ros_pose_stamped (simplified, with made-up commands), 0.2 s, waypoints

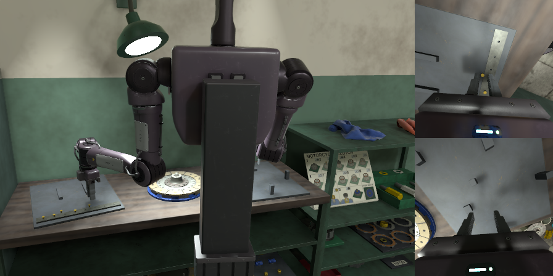R 537 -235 127, 0 0 -100, -14 -99 0, 45. L 333 475 66, 0 0 -100, -86 -52 0, 19. Base. Camera -927 139 689, 95 -10 -29, -9 -100 3
right_pose: {position: {x: 0.5371, y: -0.2346, z: 0.1270}, orientation: {x: 0.998, y: -0.070, z: -0.001, w: 0.001}}
right_gripper: {position: 0.0451}
left_pose: {position: {x: 0.3326, y: 0.4747, z: 0.0664}, orientation: {x: 0.871, y: -0.491, z: 0.002, w: 0.001}}
left_gripper: {position: 0.0194}
base: {forward: 0.0000, left: 0.0000, turn_left: 0.000}

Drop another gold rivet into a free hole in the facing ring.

right_pose: {position: {x: 0.5370, y: -0.2348, z: 0.1269}, orientation: {x: 0.998, y: -0.064, z: 0.001, w: -0.002}}
left_pose: {position: {x: 0.3296, y: 0.4850, z: 0.0524}, orientation: {x: 0.872, y: -0.490, z: 0.000, w: -0.002}}
base: {forward: 0.0005, left: 0.0001, turn_left: 0.000}
